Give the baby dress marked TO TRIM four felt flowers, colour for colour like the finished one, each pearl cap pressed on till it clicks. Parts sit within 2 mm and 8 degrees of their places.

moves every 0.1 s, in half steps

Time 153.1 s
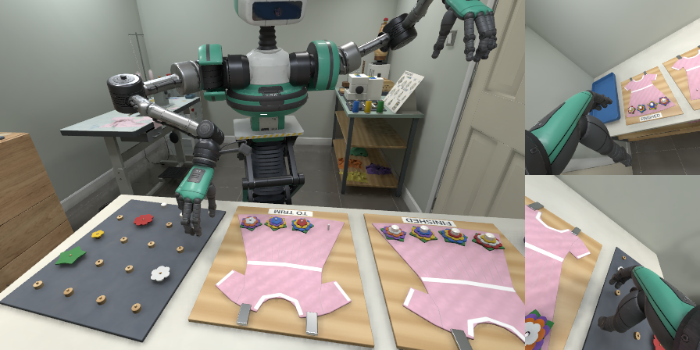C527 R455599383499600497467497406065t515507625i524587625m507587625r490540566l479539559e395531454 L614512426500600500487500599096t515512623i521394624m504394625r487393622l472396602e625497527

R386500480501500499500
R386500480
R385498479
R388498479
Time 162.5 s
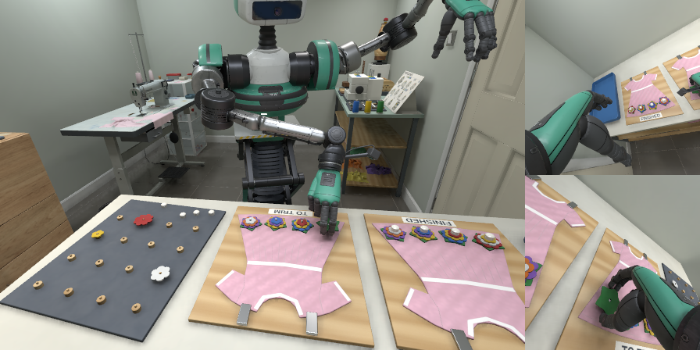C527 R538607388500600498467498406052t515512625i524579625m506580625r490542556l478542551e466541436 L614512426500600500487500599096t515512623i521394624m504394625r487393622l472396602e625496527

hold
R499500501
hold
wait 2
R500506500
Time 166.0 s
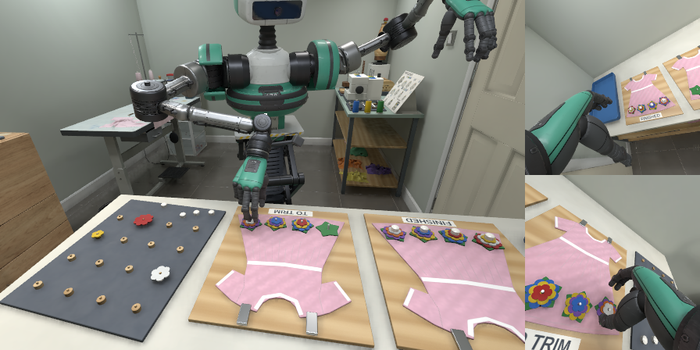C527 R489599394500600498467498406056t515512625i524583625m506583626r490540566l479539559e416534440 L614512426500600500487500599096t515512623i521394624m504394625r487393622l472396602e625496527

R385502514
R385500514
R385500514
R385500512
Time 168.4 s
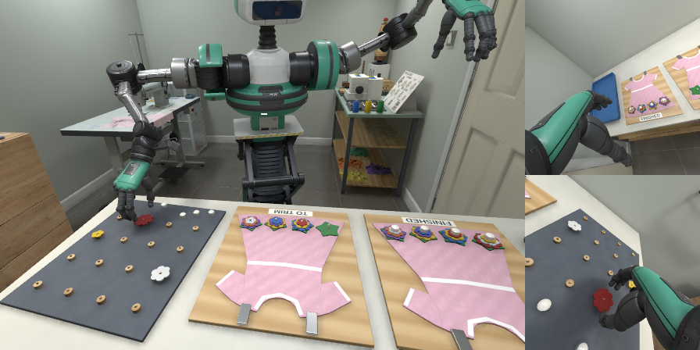C527 R409604405499600498467498406056t515512625i524582625m506583626r490540566l479539559e375525497 L614512426500600500487500599096t515512623i521394624m504394625r487393622l472396602e625496527

R500514494
R502528490
R503532492
R502524496
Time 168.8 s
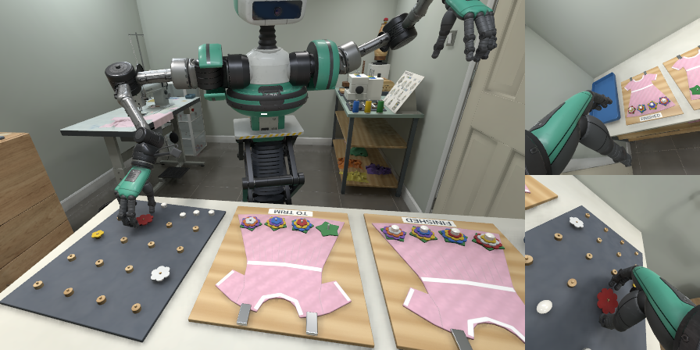C527 R409608403499600498467498406056t515512625i524582625m506583626r490540566l479539559e375526494 L614512426500600500487500599096t515512623i521394624m504394625r487393622l472396602e625496527

R499512499
R499506501
R501502501
hold
hold
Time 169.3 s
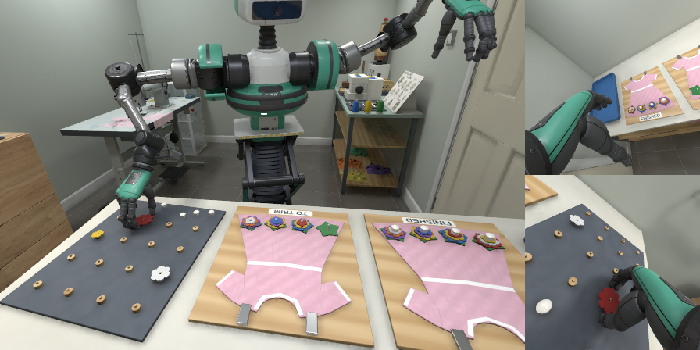C527 R409610403499600498467497406056t515512625i524582625m506583626r490540566l479539559e375526493 L614512426500600500487500599096t515512623i521394624m504394625r487393622l472396602e625496527

Rt500502500i500497500m500497500
Rt500504500i500495500m500495500
Rt500505500i500495500m500495500
Rt500504500i500495500m500495500
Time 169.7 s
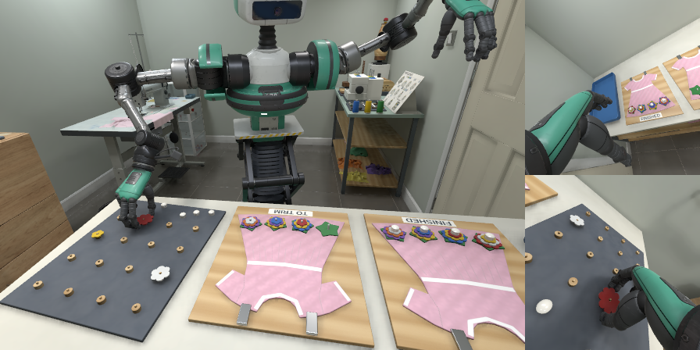C527 R409610403499600498467497406048t515515625i524578625m506578626r490540566l479539559e375526493 L614512426500600500487500599096t515512623i521394624m504394625r487393622l472396602e625496527

Rt500504500i500495500m500494500
Rt500499500i500495500m500499500
Rt500502500i500499500m500499500
Rt500507499i500498500m500497499r500500498l500500499
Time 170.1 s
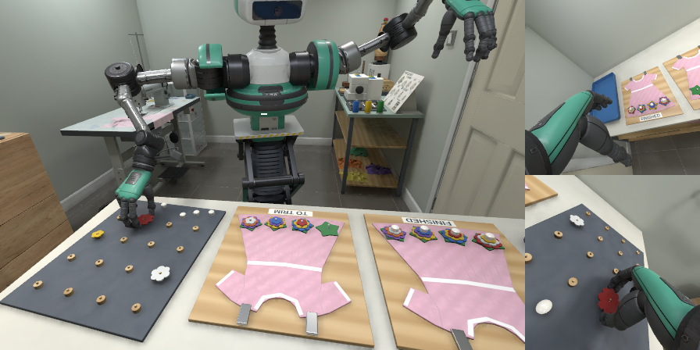C527 R409610403499600498467497406047t515514625i524576626m506577626r490540566l479539559e375526493 L614512426500600500487500599096t515512623i521394624m504394625r487393622l472396602e625496527

Rt501512498i499497499m500495498r500500497l500500497
Rt501513498i499495499m500494498
Rt501513498i499493499m500493498r500500497
Rr500500497l501501497
hold
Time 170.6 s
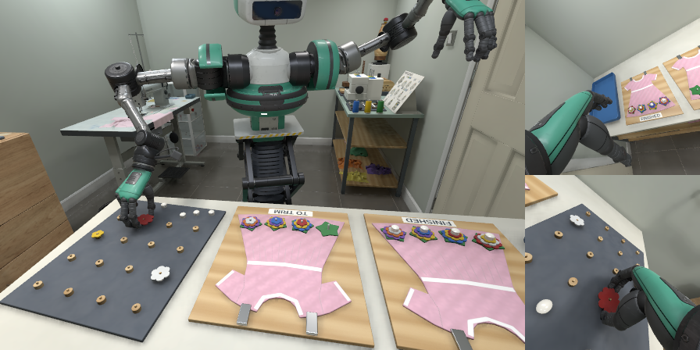C527 R409610403499600498467498406044t515517624i524576625m506576625r490540562l479539556e375526493 L614512426500600500487500599096t515512623i521394624m504394625r487393622l472396602e625496527

Rr500500497
Rr500500497l500500498
hold
R500488500r500501497l500500498
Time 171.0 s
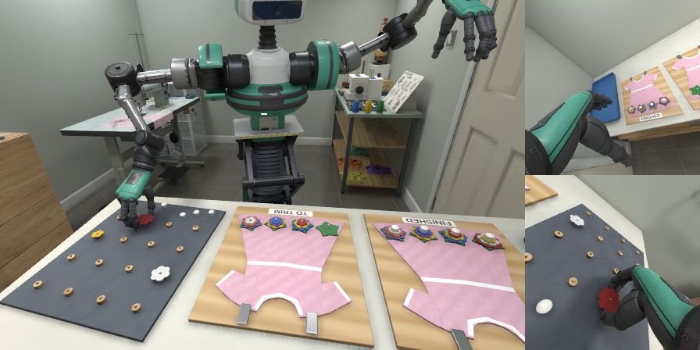C527 R409610403499600498467498406044t515517624i524575626m506576625r491540559l479540553e375526493 L614512426500600500487500599096t515512623i521394624m504394625r487393622l472396602e625496527

R500466500
R518450499
R551448496r499501499l500501499
R588462492
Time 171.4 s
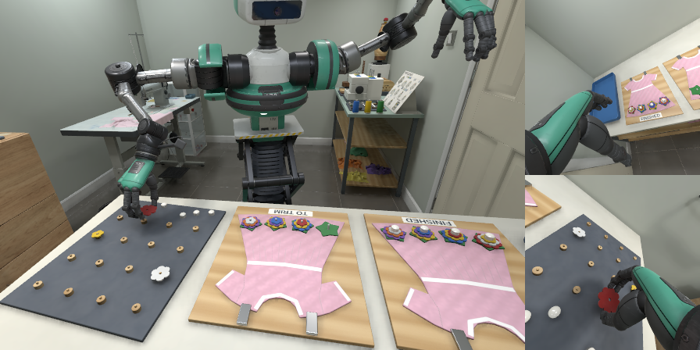C527 R413602403499600497467497406044t515517624i524575626m506575625r490541557l479540552e375526493 L614512426500600500487500599096t515512623i521394624m504394625r487393622l472396602e625496527

R608482490
R618498489m500494499r500502499l500501499
R619502490e536510401
R619502490e545508398
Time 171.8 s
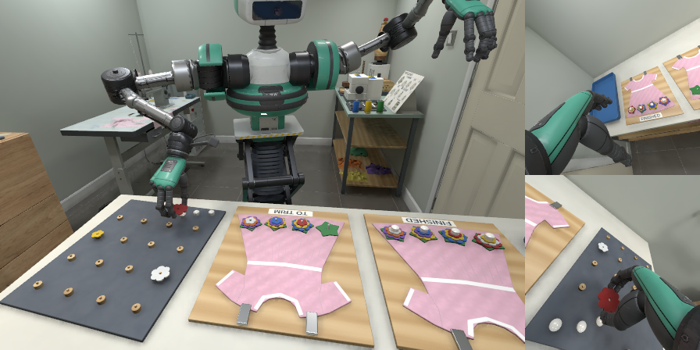C527 R439600400499600498467497406044t515517624i524575626m506576625r490543556l478542551e380529477 L614512426500600500487500599096t515512623i521394624m504394625r487393622l472396602e625496527

R618498489
R621504491
R619502490
R619502490
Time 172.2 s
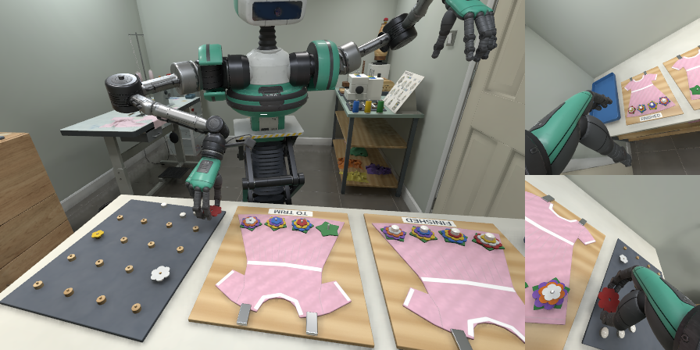C527 R463600398499600498467497406044t515517624i524575626m506576625r490543556l478542551e393532456 L614512426500600500487500599096t515512623i521394624m504394625r487393622l472396602e625496527

R618500489
R619502490
R619502490
R619500490
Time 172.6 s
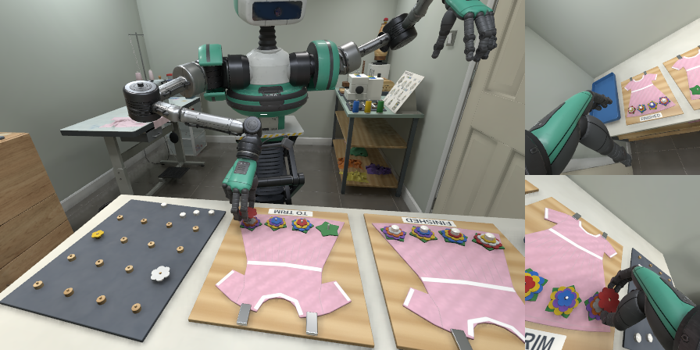C527 R487601395499600498467497406044t515517624i524575626m506576625r490543556l478542551e412535441 L614512426500600500487500599096t515512623i521394624m504394625r487393622l472396602e625496527

R618500491
R618500491
R618502489
R618502489
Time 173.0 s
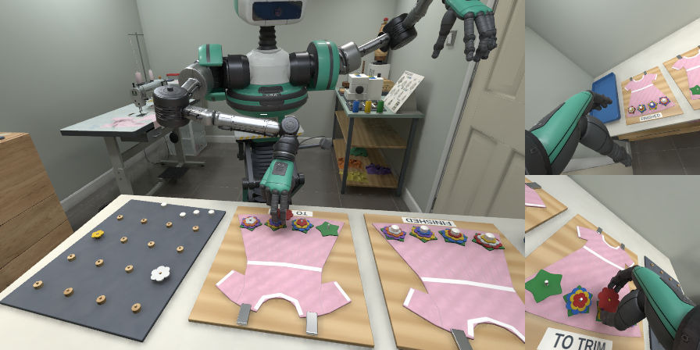C527 R511601392498600498467497406044t515517624i524575626m506576625r490543556l478542551e435538434 L614512426500600500487500599096t515512623i521394624m504394625r487393622l472396602e625496527

R616502490
R604500494
R579498494
R550498495
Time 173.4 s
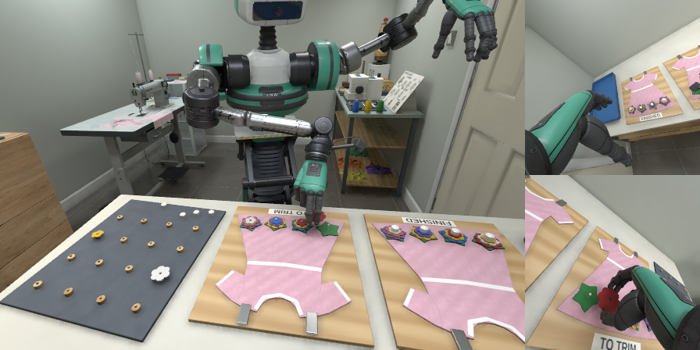C527 R529602391498600498467497406044t515517624i524575626m506576625r490543556l478542551e456539433 L615512426500600500487500599096t515512623i521394624m504394625r487393622l472396602e625496527

R521500497
hold
hold
hold
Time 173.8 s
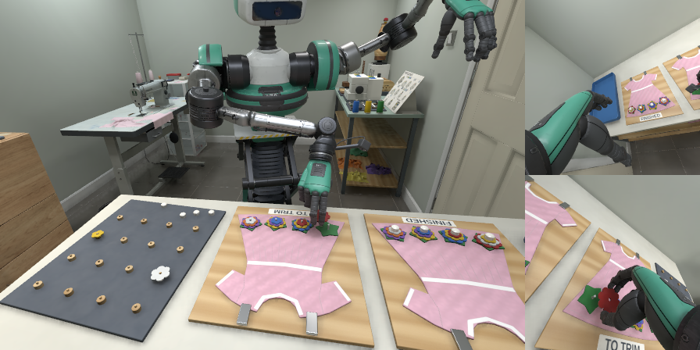C527 R532602391499600497467497406044t515517624i524575626m506576625r490543556l478542551e459539434 L614512426500600500487500599096t515512623i521394624m504394625r487393622l472396602e625496527

hold
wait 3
R513506496
R524512494
R534518493
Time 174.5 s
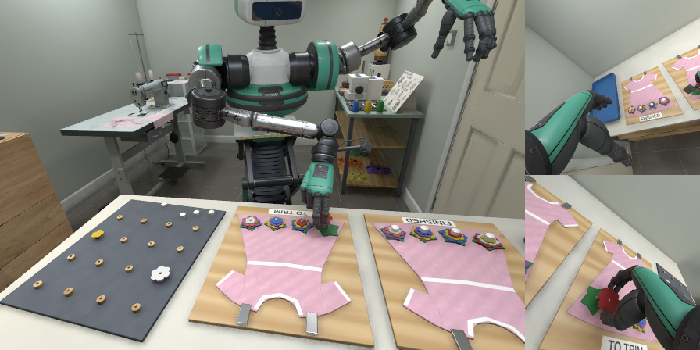C527 R534602390499600497467497406044t515517624i524575626m506576625r490543556l478542551e461540434 L614512426500600500487500599096t515512623i521394624m504394625r487393622l472396602e625496527

R531518493
R519514496
R503510497
R494506497
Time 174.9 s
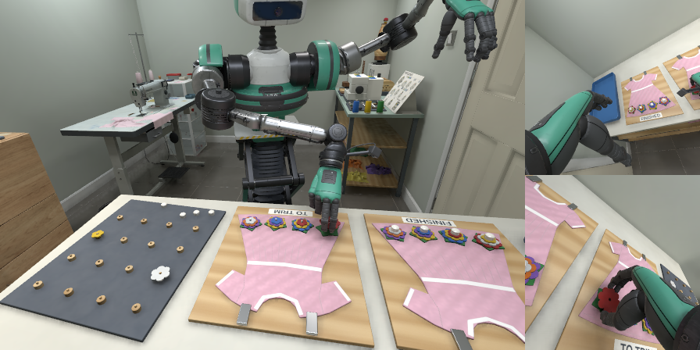C527 R539606389499600497467497406044t515517624i524575626m506576625r490543556l478542551e466541436 L615512426500600500487500599096t515512623i521394624m504394625r487393622l472396602e625496527

R494506497
R497506500
R500506500
hold
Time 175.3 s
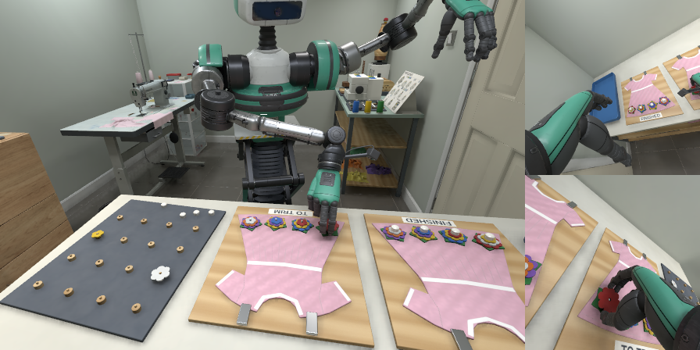C527 R538607388499600497467497406044t515517624i524575626m506576625r490543556l478542551e466542436 L614512426500600500487500599096t515512623i521394624m504394625r487393622l472396602e625496527

hold
hold
R500504500501500499500
R500510500t500509499i500495499m500495499
Rt500503500i500498500m500498500
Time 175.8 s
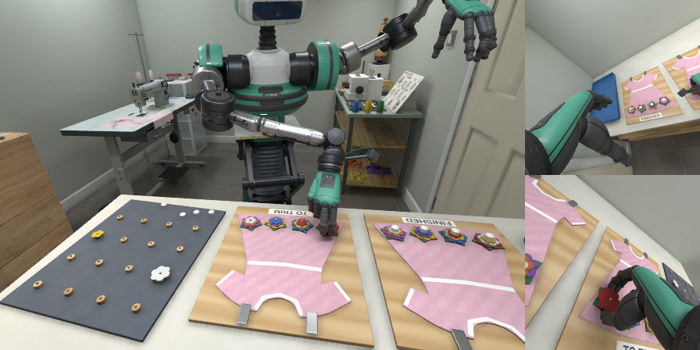C527 R538608388499600498467498406044t515517624i524575626m506576625r490543556l478542551e466542436 L614512426500600500487500599096t515512623i521394624m504394625r487393622l472396602e625496527

Rt500499500i500501500m500501500
R499502501t500499500i500502500m500502500
Rt500499500i500502500m500503500
Rt500498500i500503500m500503500
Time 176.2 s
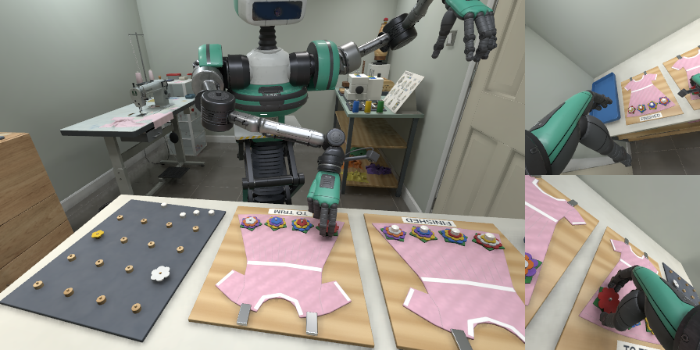C527 R538609389499600498467498406048t515515625i524577626m506577625r490543556l478542551e466543436 L614512426500600500487500599096t515512623i521394624m504394625r487393622l472396602e625496527

Rt500495500i500506500m500506500r500499501l500499501
Rr500499502l501497503
Rt500498500r500498506l500499504
Rr500499504l500499503
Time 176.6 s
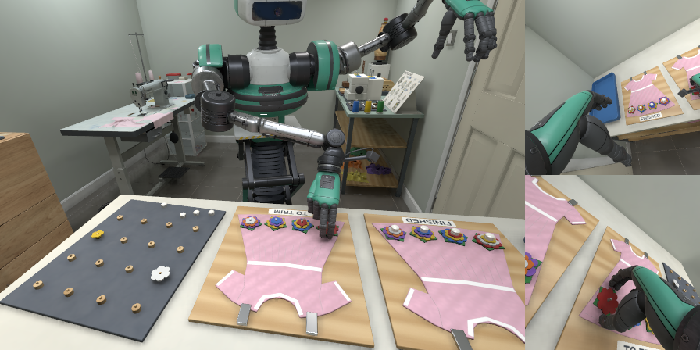C527 R538609388499600498467498406058t515510625i524583626m506583625r490541560l478540554e466543436 L614512426500600500487500599096t515512623i521394624m504394625r487393622l472396602e625496527

Rr500497504l500500506
Rr500499505
hold
hold
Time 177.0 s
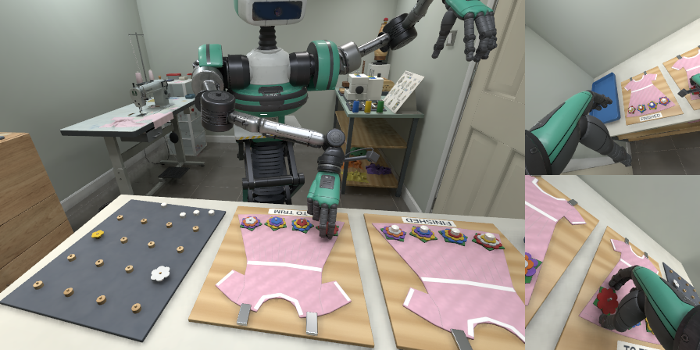C527 R538609388499600498467498406057t515511625i524583626m506583625r490540565l478540559e466543436 L614512426500600500487500599096t515512623i521394624m504394625r487393622l472396602e625496527

R500478500
R493460498t500503500i500497500m500497500r500500501
R466450488t500505500i500495500m500495500
R436458478
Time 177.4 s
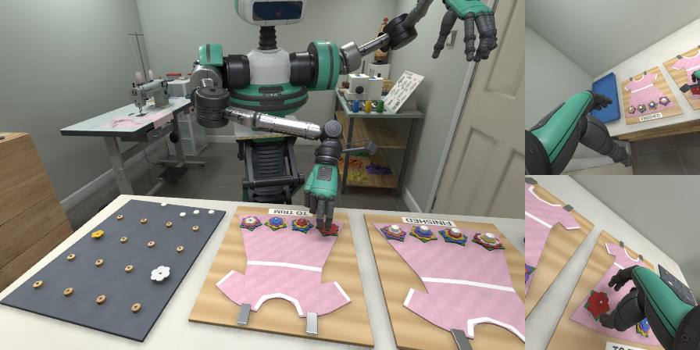C527 R534602387499600498467498406051t515514625i524580626m506580625r490540566l478540559e463540434 L615512426500600500487500599096t515512623i521394624m504394625r487393622l472396602e625496527

R409472467t500504500i500496500m500496500
R398488464500500500500t500504500
R391498462t500501500m500498500
R391500462t500502500i500498500m500498500
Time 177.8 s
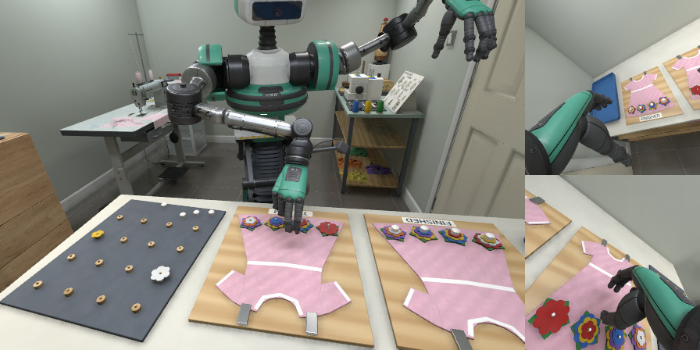C527 R516599381499600498467497406045t515517625i524577626m506577625r490540566l478540559e444536432 L614512426500600500487500599096t515512623i521394624m504394625r487393622l472396602e625497527

R394500462t500500499i500499500m500499500
R394500462t500500499
R394500462t500499500
R391500462
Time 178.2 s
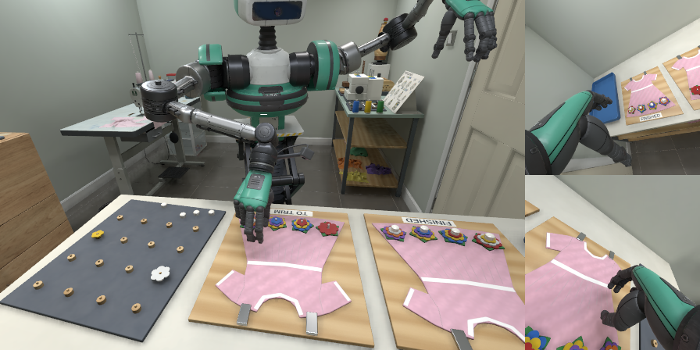C527 R491600373499600498467498406044t515517624i524576626m506576625r490540566l478540559e427534435 L614512426500600500487500599096t515512623i521394624m504394625r487393622l472396602e625497527

R394498462
R394498462
R394498462
R392500464
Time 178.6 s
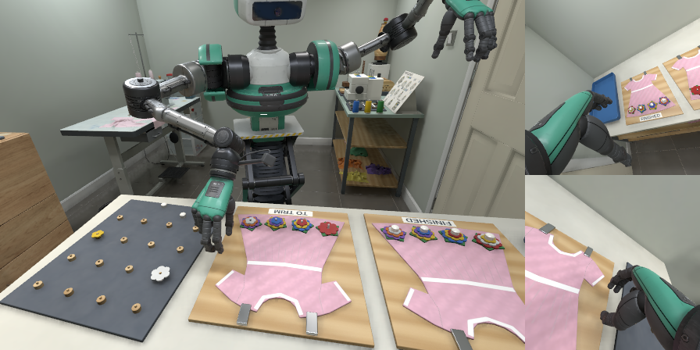C527 R470599365499600498467498406044t515517624i524576626m506576625r490540566l478540559e413533440 L614512426500600500487500599096t515512623i521394624m504394625r487393622l472396602e625497527

R392500464
R394500462
R395506461497500500500
R401512464
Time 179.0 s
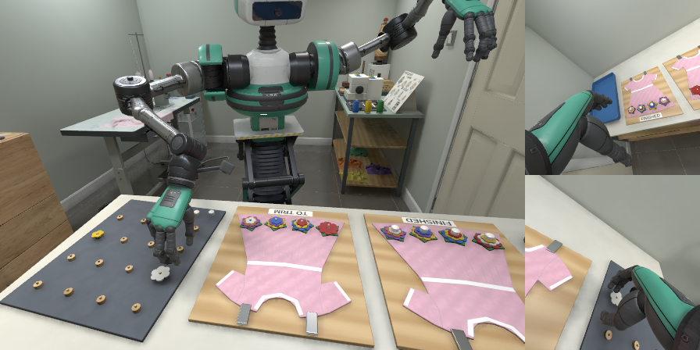C527 R448600358499600497467497406044t515517624i524576626m506576625r490540566l478540559e404532446 L614512426500600500487500599096t515512623i521394624m504394625r487393622l472396602e625496527

R422520475
R448520483
R475516491
hold
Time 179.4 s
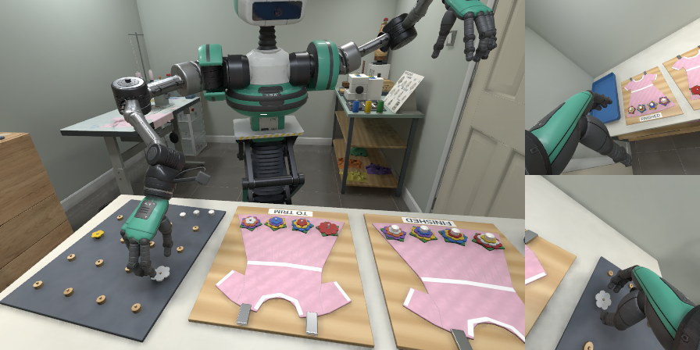C527 R439604355499600497467497406044t515517624i524576626m506576625r490540566l478540559e401533449 L614512426500600500487500599096t515512623i521394624m504394625r487393622l472396602e625496527

hold
hold
hold
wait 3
R502514496
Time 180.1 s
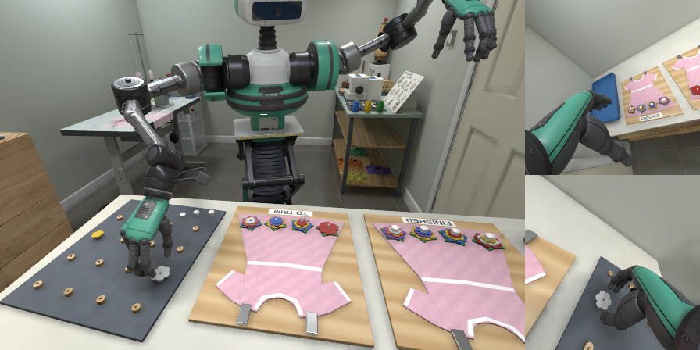C527 R439604355499600497467497406044t515517624i524576626m506576625r490540566l478540559e401533449 L614512426500600500487500599096t515512623i521394624m504394625r487393622l472396602e625496527

R503526492
R503530492
R502524496
R500516500
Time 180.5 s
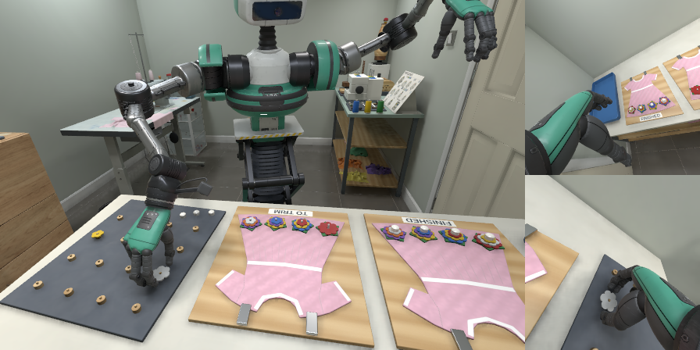C527 R439610353499600497467497406044t515517624i524576626m506576625r490540566l478540559e404536447 L614512426500600500487500599096t515512623i521394624m504394625r487393622l472396602e625496527

hold
hold
Rt500503500i500497500m500497500
Rt500505500i500494500m500495500
Rt500505500
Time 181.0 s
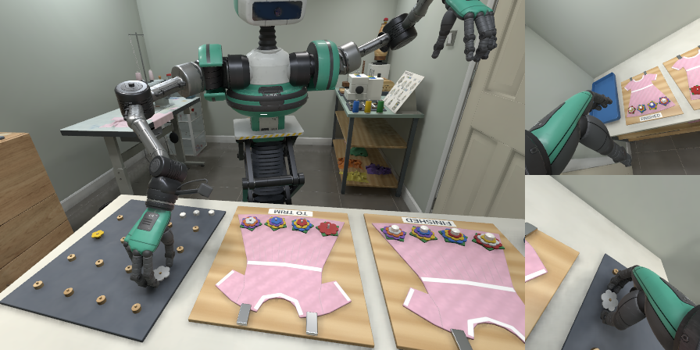C527 R439610353499600497467497406040t515519624i524573626m506573625r490540566l478540559e404536447 L614512426500600500487500599096t515512623i521394624m504394625r487393622l472396602e625496527

Rt500505500i500494500m500495500
Rt500499500i500494500m500495500
Rt500502500i500498500m500499500
Rt500507499i499497499m500499499r500500499
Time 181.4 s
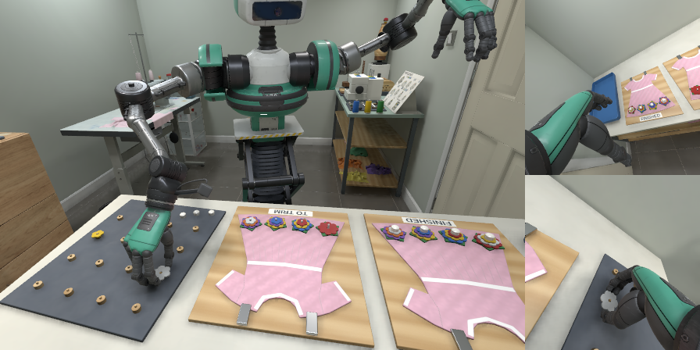C527 R439610353499600497467497406035t515520625i524569626m506570626r490540566l478540559e404536447 L614512426500600500487500599096t515512623i521394624m504394625r487393622l472396602e625496527

Rt501512497i499496498m500497498r500500497l501500498
Rt501513497i499495498m500496498
Rt501513498i499493499m500494499r500500497l501500497
Rt501511498r500500497
Ri499492499r500500497l500500498
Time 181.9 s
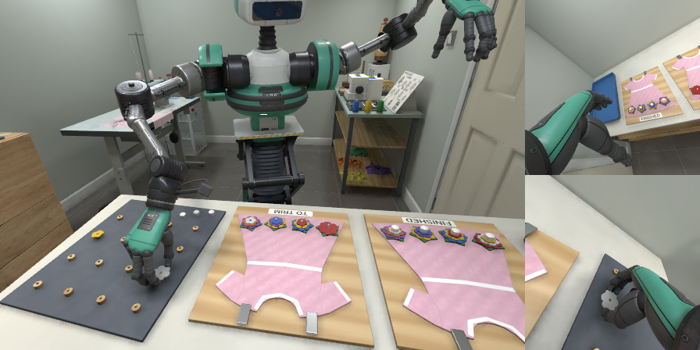C527 R439610353499600497467497406033t515522624i524570626m506570625r490540563l479540556e404536447 L614512426500600500487500599096t515512623i521394624m504394625r487393622l472396602e625496527

Rm500494498r500500497l500500498
hold
R500490500t501512498i499493498r500501497l500501498
R500472500
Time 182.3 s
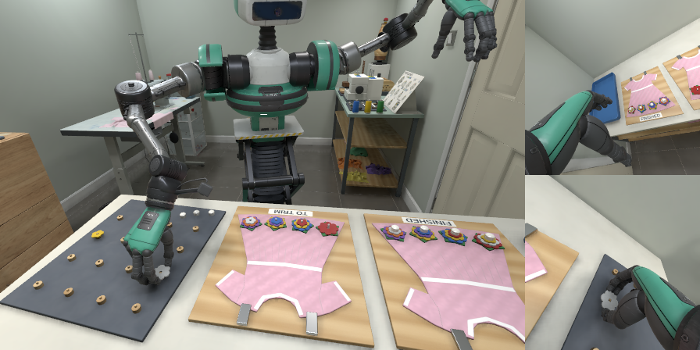C527 R439609353499600497467497406033t515522624i524569626m506570625r491540559l479540554e404536447 L614512426500600500487500599096t515512623i521394624m504394625r487393622l472396602e625496527

R514454506
R539446518i499494499m500495499r499501498l500501498
R568458529
R589478534
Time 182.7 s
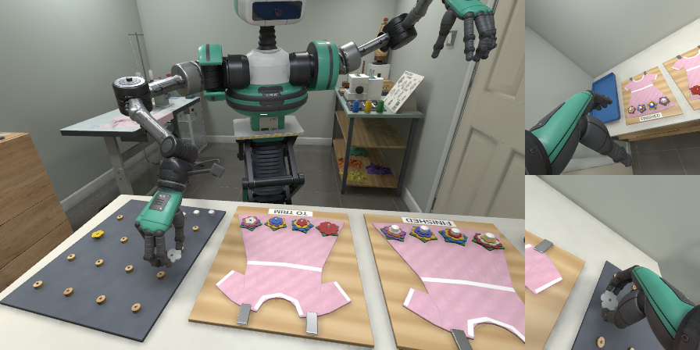C527 R448600357499600497467497406033t515522624i524569626m506570625r490541557l478541552e403533447 L614512426500600500487500599096t515512623i521394624m504394625r487393622l472396602e625496527

R600496540m500495498r500502499
R605502542
R605502542
R602502542
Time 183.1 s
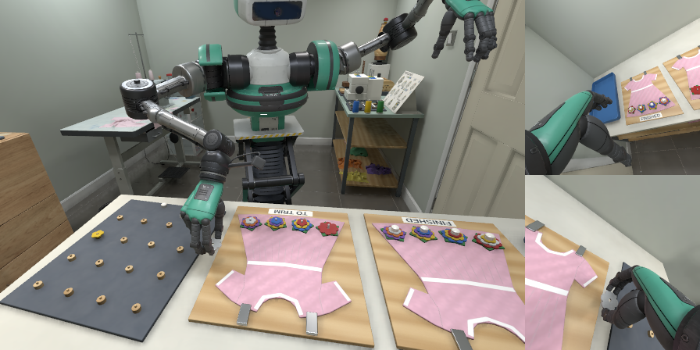C527 R469600365499600497467497406033t515522624i524569626m506570625r490543556l478542551e410534442 L614512426500600500487500599096t515512623i521394624m504394625r487393622l472396602e625496527

R602502542
R602504542503500500500
R603502540
R603502540
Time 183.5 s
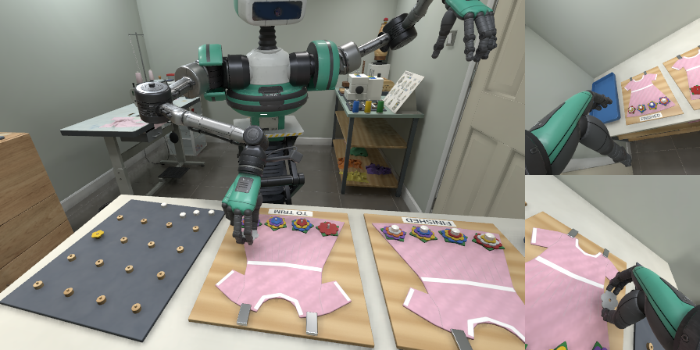C527 R490600373499600498467497406033t515522624i524569626m506570625r490543556l478541551e422536437 L614512426500600500487500599096t515512623i521394624m504394625r487393622l472396602e625496527

R602502542
R602502542
R602502542
R602502542
